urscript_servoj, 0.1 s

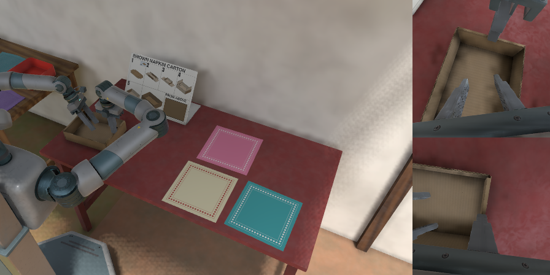R joints 100 29 -93 104 -81 89 -104, 578 -104 880, 0 0 -100, -2 -100 0, 0. L joints 98 34 -97 106 106 -58 1, 582 17 874, 1 -49 -87, -92 -34 18, 58. Torso joints 551. Base. Camera -519 -985 2158, 67 23 -70, 34 -94 2
servoj([1.7505, 0.5062, -1.6311, 1.8125, -1.4169, 1.5575, -1.8232]) # right
rq_move(255) # right
servoj([1.7138, 0.5980, -1.6887, 1.8520, 1.8513, -1.0136, 0.0142]) # left
rq_move(140) # left
set_torso([0.551])
set_base([0.000, 0.000, 0.0000])

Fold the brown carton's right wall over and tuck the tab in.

servoj([1.7451, 0.5073, -1.6356, 1.8158, -1.4231, 1.5534, -1.8213]) # right
servoj([1.6518, 0.5873, -1.6671, 1.8501, 1.8285, -0.9350, -0.1540]) # left
set_torso([0.549])
set_base([0.000, 0.000, -0.0005])
